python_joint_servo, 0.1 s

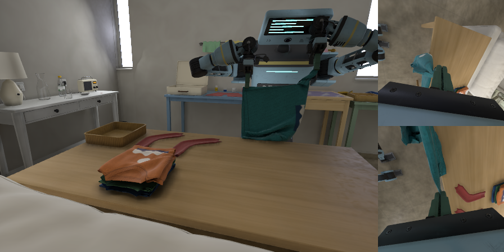R joints 120 45 -65 129 89 -107 -8, 430 -181 253, 28 0 -96, 96 0 28, 2. L joints 136 33 -67 123 94 -109 -1, 427 123 344, 41 0 -91, 91 0 41, 2. Torso joints 360. Base. Camera 1579 -133 354, -92 -29 -27, -30 95 0
right.servo_j([2.102, 0.782, -1.134, 2.250, 1.561, -1.873, -0.145])
right.gripper.move(0.002)
left.servo_j([2.381, 0.584, -1.165, 2.143, 1.646, -1.906, -0.025])
left.gripper.move(0.002)
torso.move(0.360)
base.move(0.000, 0.000, 0.000)

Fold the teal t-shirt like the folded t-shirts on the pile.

right.servo_j([2.050, 0.778, -1.128, 2.241, 1.540, -1.877, -0.157])
right.gripper.move(0.003)
left.servo_j([2.330, 0.580, -1.159, 2.138, 1.626, -1.913, -0.033])
torso.move(0.384)
